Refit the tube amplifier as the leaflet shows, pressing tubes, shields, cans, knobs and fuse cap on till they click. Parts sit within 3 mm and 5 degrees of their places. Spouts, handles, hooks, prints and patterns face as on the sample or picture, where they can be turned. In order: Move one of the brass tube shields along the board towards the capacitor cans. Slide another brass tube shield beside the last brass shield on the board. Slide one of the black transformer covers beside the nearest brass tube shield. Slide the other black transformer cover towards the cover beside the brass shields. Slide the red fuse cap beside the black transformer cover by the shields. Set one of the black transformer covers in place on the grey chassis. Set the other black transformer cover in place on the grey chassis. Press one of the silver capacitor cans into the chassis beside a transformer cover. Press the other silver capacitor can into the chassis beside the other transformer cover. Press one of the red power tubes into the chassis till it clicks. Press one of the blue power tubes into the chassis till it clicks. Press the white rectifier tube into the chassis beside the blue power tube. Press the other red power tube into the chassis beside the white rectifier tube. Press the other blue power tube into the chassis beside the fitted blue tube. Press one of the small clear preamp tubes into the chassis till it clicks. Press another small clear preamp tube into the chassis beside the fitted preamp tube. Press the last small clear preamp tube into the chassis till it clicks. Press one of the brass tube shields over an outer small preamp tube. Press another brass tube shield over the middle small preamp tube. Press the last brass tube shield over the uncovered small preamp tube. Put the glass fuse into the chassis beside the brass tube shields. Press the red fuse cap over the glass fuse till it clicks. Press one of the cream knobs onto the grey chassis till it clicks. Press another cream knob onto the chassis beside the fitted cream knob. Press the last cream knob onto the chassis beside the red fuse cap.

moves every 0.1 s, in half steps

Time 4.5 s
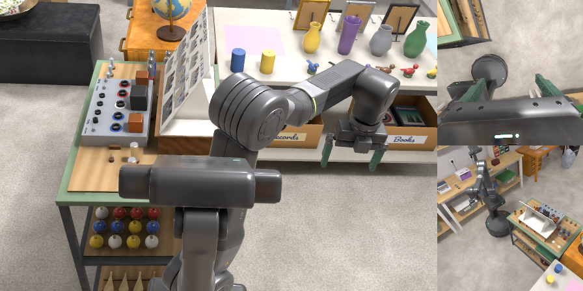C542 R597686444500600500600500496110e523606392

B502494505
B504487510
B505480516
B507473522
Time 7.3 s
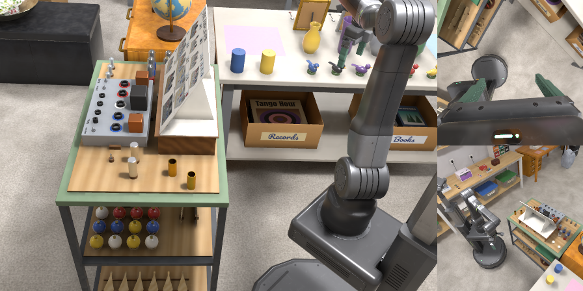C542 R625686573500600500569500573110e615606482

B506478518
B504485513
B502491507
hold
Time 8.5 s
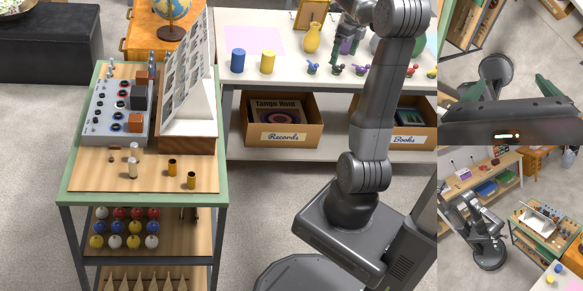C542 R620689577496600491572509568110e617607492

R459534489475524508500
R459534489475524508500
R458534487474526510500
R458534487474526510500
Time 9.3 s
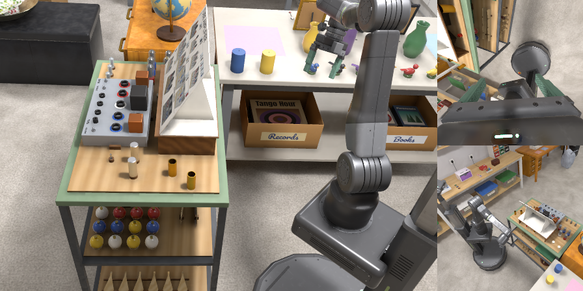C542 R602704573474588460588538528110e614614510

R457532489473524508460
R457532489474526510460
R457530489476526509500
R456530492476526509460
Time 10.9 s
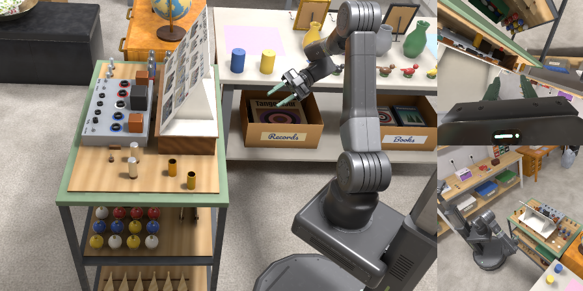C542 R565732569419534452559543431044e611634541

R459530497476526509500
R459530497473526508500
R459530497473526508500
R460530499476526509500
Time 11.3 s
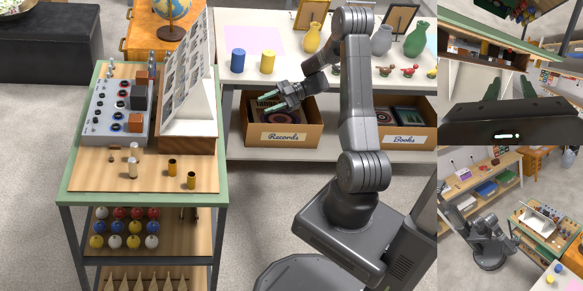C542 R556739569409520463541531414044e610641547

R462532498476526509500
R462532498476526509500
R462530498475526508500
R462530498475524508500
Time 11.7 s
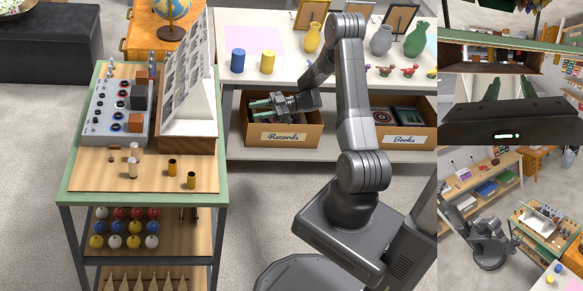C542 R548746569403509479523516404044e608649553

R462532498476524509500
R464530499477524509500
R473522500481518507500
R484514499487512504500
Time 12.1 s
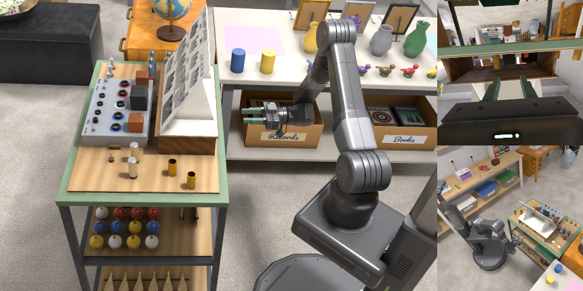C542 R541752569400501492508501400044e604657558

R493506499
hold
hold
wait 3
R499498494
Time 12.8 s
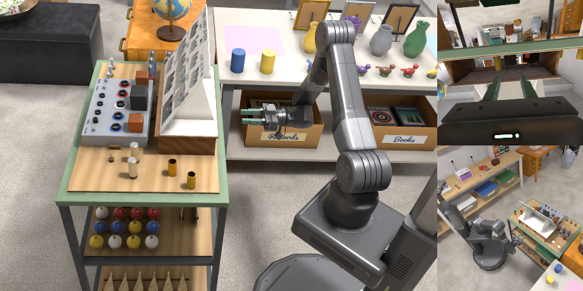C542 R540752569400500494506500400044e603658558

hold
hold
R499498498
hold
hold
R501498497
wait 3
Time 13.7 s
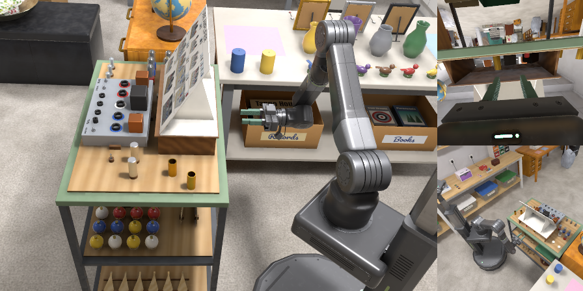C542 R540752569400500494506500400044e603658558

R486502485502502495500
R467506469500502487487
R445510449500500478500
R432516437501500471500
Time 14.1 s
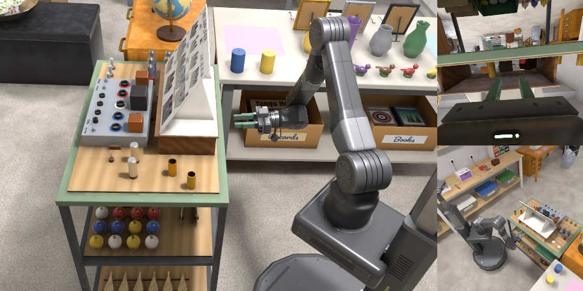C542 R534754563401509495505499400036e597654554

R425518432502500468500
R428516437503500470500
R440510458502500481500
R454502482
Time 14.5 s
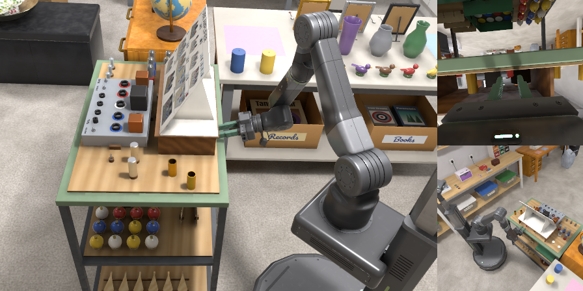C542 R518757551404529495505500400031e584646544

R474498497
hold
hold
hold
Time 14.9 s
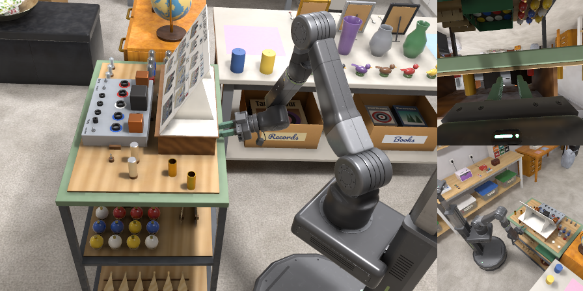C542 R515757551404529495505500400031e582646543

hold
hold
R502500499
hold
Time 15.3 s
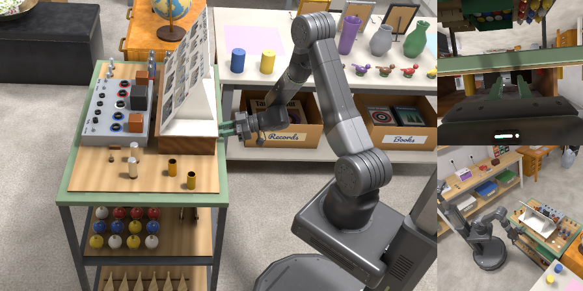C542 R516757551404529495505500400031e582646543

hold
R502498499
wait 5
R517498499
R538498495
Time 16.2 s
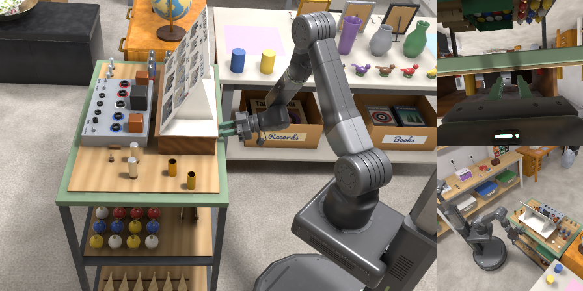C542 R516757551404529495505500400031e583646543

R554494479502496495500
R557492457505492487500
R550486432508490479500
R540484412509486472507
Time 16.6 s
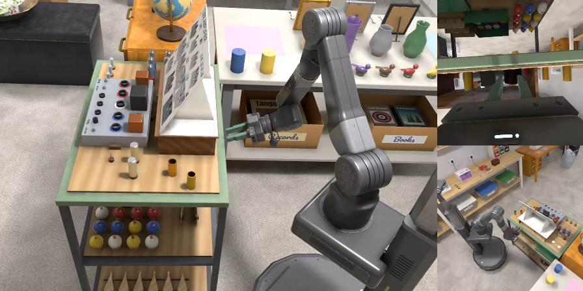C542 R528755544408537492510502400031e588639539

R534482404510484469500
R530480406511484468500
R519480409511484468500
R508480414510484469500
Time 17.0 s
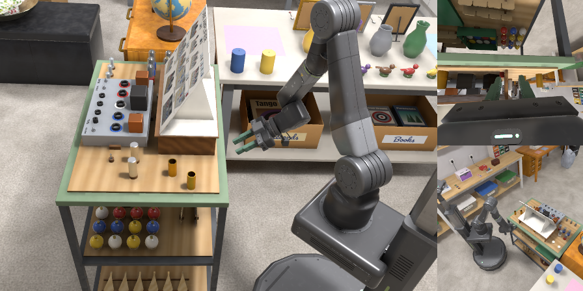C542 R534751524420558486522506403038e588624520

R493482421510484469500
R479480428510484469500
R464480433510484469500
R449480440510486469500
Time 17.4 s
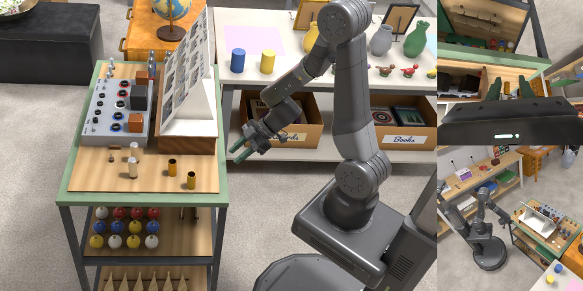C542 R530747508437576482535507406038e587613496

R437480446510486469500
R428478450510486469500
R424476452510486471500
R424476452512486470500
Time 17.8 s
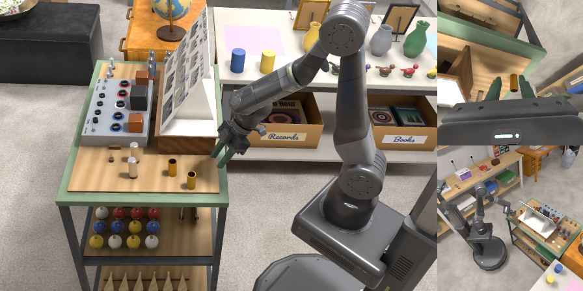C542 R517744499455588482545504411038e582612479

R429478454510486471500
R435482460509488473500
R457500474507492481500
R478516486504496489500
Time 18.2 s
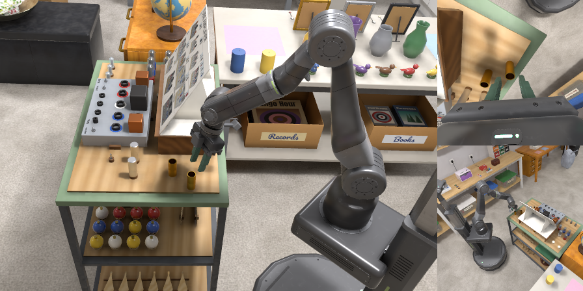C542 R501740489477596486554501416038e573615473

R494516496
hold
hold
hold
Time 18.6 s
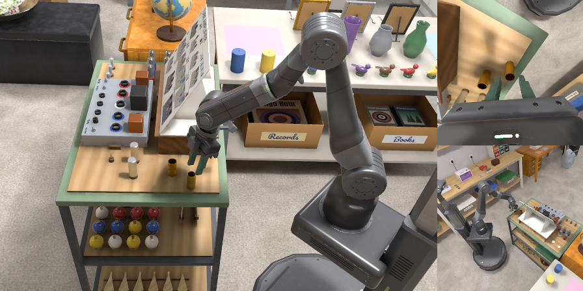C542 R500742488479597486555500416038e571616473

hold
hold
R504498500
hold
R503498501
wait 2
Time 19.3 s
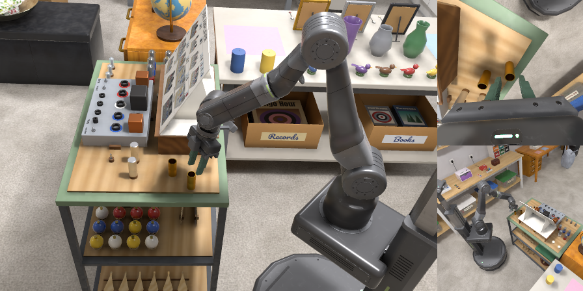C542 R501742488478597486555500416038e571616473

hold
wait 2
R497510499
R494522496
R491534495
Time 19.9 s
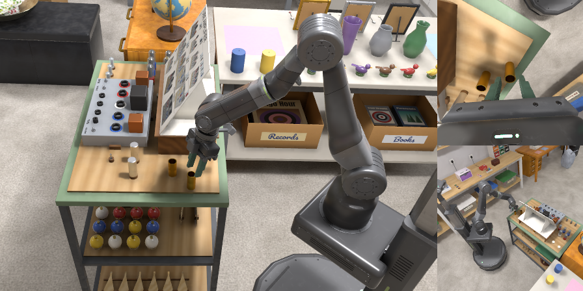C542 R499745488478597486555500416038e569617473

R492538493
R493538495
R496532495
R498518496
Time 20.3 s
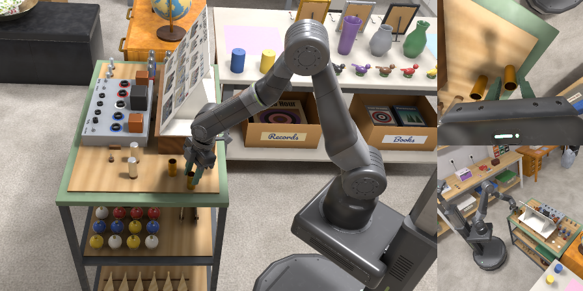C542 R498753487479597486555500416038e562621473

hold
hold
R503498501500500500476
hold
hold
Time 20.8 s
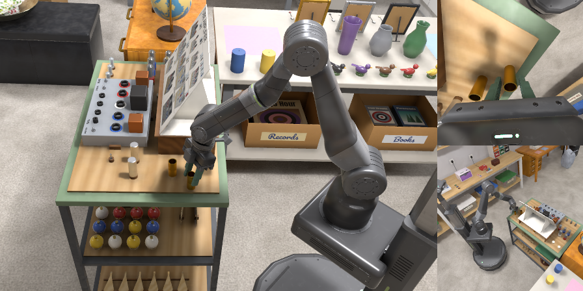C542 R498753487479597486555500416030e561621473

hold
hold
hold
R500478500
R491458500
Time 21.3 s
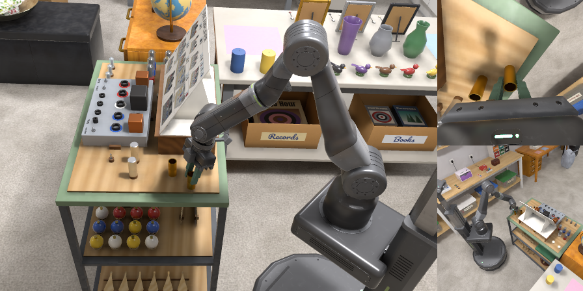C542 R497752487479597486555500416027e562621473

R469442499
R443440501
R419448501
R403460502
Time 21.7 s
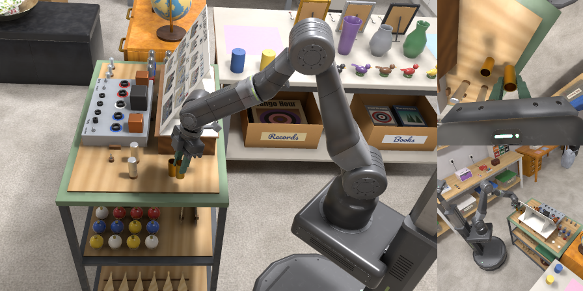C542 R486740487479597486555500416027e563620472

R397468503
R398468500
R398468500
R398468500
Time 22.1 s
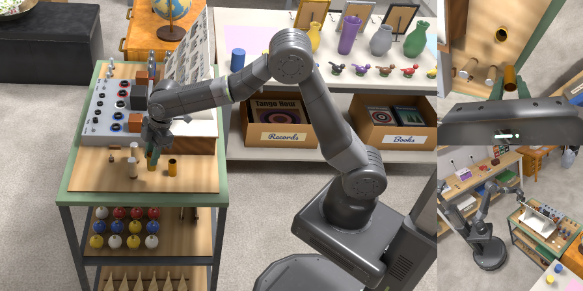C542 R464734487479597486555500416027e552628472

R399468502499500503500
R401470501
R402484503
R408508502
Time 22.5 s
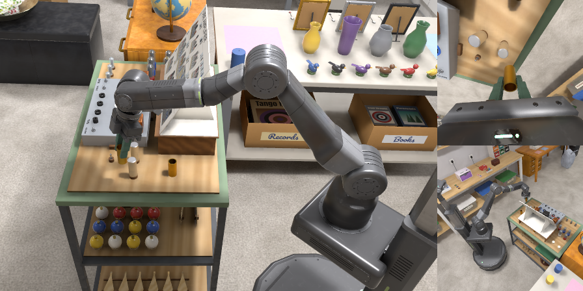C542 R442729487479597486555500416027e539640472

R438550501
R471582500
R494588501
R501574502
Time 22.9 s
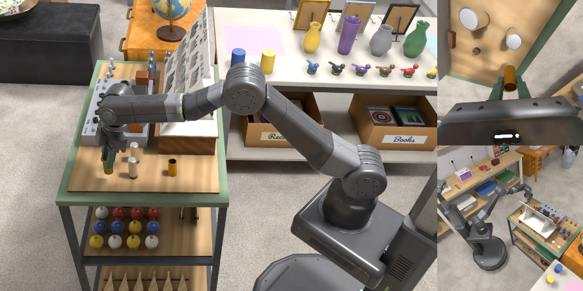C542 R433743487479597486555500416027e530653473

R504550500
R504532500
R502520499
R502516499
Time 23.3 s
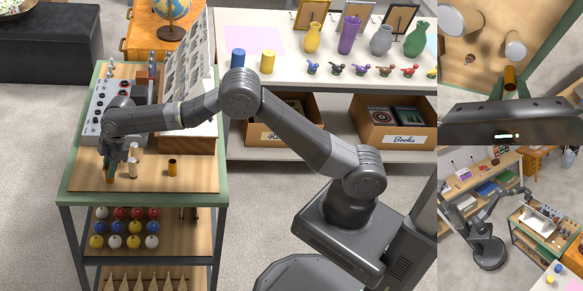C542 R433752487478597486555500416027e528656473

R503508501
hold
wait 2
R502498499500500500511
hold
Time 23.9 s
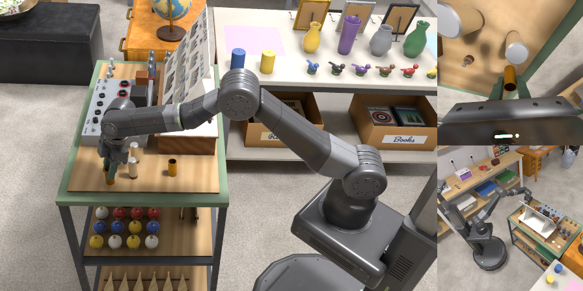C542 R433753487478597486555500416027e527657473

hold
hold
hold
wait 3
R503478501
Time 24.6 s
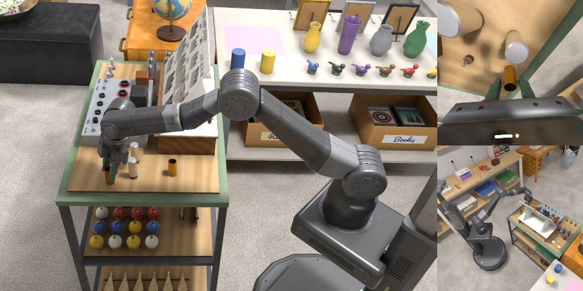C542 R433753487478597486555500416038e527657473

R507454501
R521428501499500503500
R537418502497502508500
R568440503495504513500
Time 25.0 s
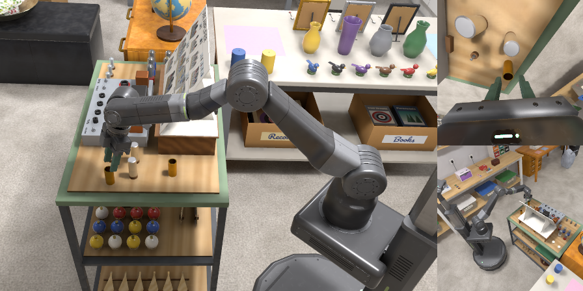C542 R435743487477596485555500416038e534647473

R595472504493506519500
R606494505494506520500
R609500506494508520500
R609506506492508521500
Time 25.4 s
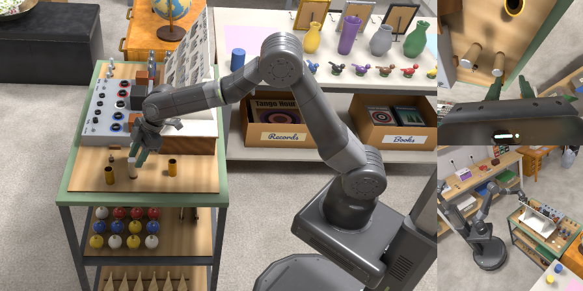C542 R457738488461591482550505413038e551629474

R611506505492506521500
R611506505492506520500
R609504506492506520503
R609504506492506521500
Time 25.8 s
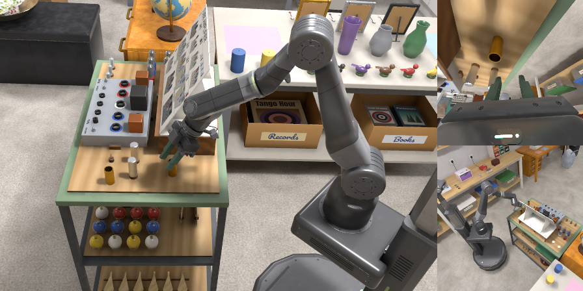C542 R480739490447582480544507411038e567619477

R609504506494506520500
R611504505492506520500
R610504503492506520500
R608504504492506521500
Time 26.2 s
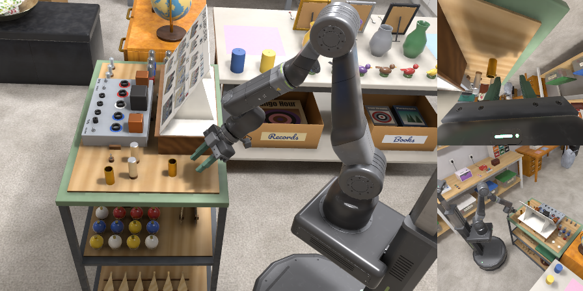C542 R504740491434572479538509408041e579613483

R607504506492506521500
R604502514492506524500
R600502523492508526500
R586504545491508528500
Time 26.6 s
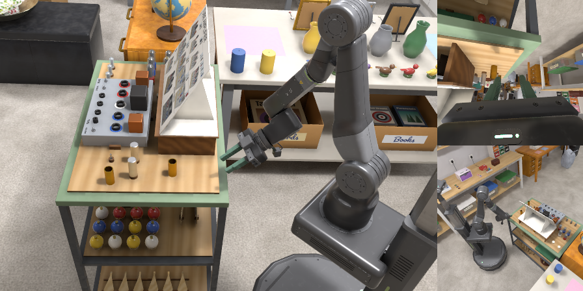C542 R526741494421558480531509405041e587614496

R567504570490508531500
R536504594490508529500
R509504607491508527500
R488504610492508524500
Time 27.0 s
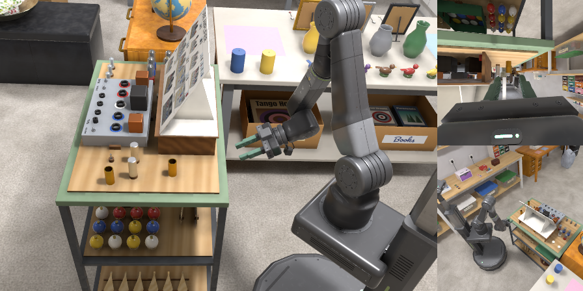C542 R535742509411541481524509403041e591624522

R479504610492508521500
R475504610494508520500
R475502610494508520500
R477502609492508521500
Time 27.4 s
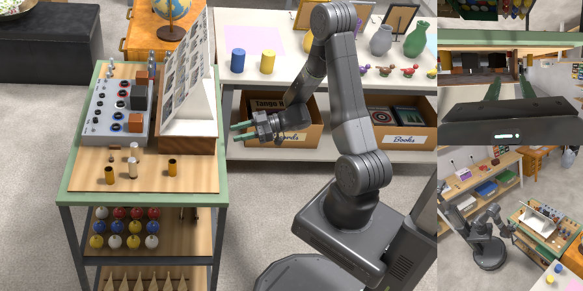C542 R530743536404523485517506402041e592635536

R477502609493508523500
R477502609495508522500
R477502609494508520500
R477500609492508521500
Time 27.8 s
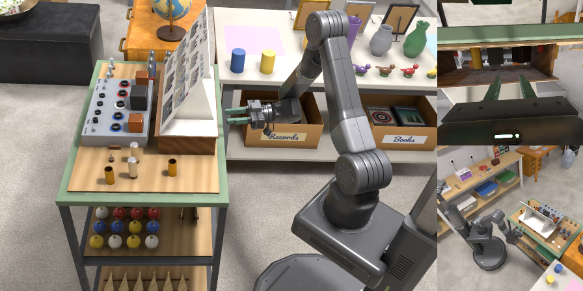C542 R525744560401507489511503401041e592647548

R475502605492508521500
R470512585495508518500
R462522560497506512500
R457516530
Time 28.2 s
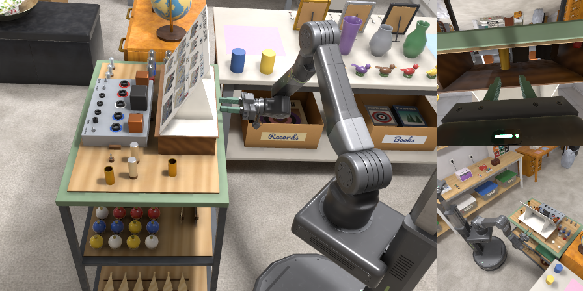C542 R518746579400494493507500400041e590660556

R459504506499502503500
R473496495
hold
hold
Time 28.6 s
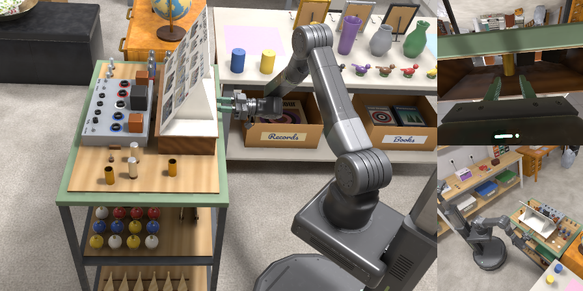C542 R513747580400493494506500400041e586662556

hold
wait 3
R500500496
hold
R498498496
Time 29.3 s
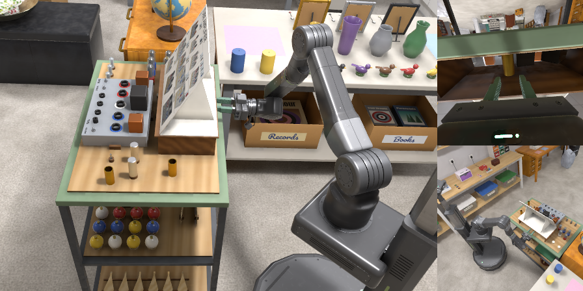C542 R513747579400493494506500400041e586662556

hold
hold
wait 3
R488500499
R475502499
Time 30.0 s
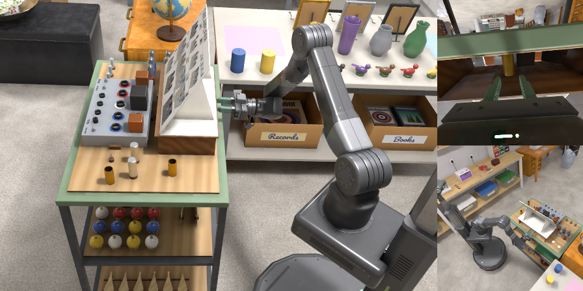C542 R512747579400493494506500400041e586662555

R465504497
R463504496
R465504497
R471504496
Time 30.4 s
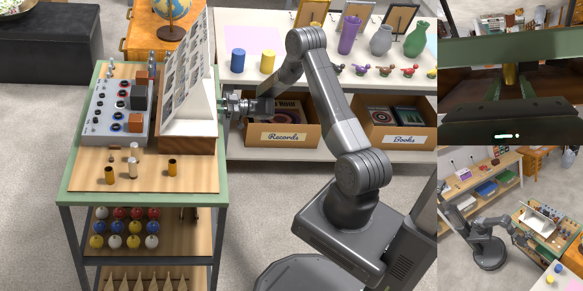C542 R504748580400493494506500400041e581664555

R485502496
hold
hold
R501498497500500500473
hold
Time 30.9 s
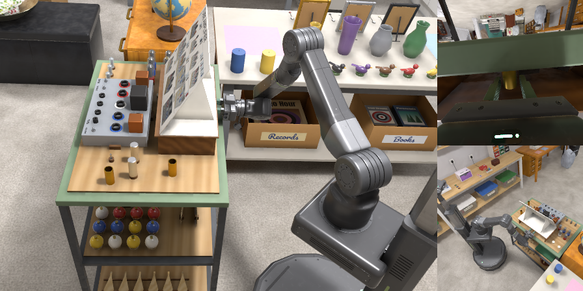C542 R502749579400493494506500400041e579665554

hold
hold
hold
hold
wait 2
